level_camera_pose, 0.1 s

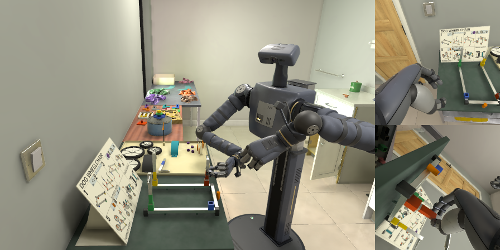R 110 613 1030, -100 0 -4, 4 6 -100, 8, tips 14 35 125, 24 58 126, 6 58 125, -10 43 56, -22 42 51. L 208 395 723, -19 87 46, 93 0 38, 28, tips 15 -25 125, 24 -69 126, 6 -68 125, -10 -40 66, -21 -39 59. Base. Camera 1523, 0 35 94, 100 -1 0
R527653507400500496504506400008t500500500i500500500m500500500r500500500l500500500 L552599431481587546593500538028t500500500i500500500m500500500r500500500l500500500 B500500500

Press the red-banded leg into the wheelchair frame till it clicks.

R527658508400501496504507400000t510546472i494472486m500480488r500499500 Lr500500499
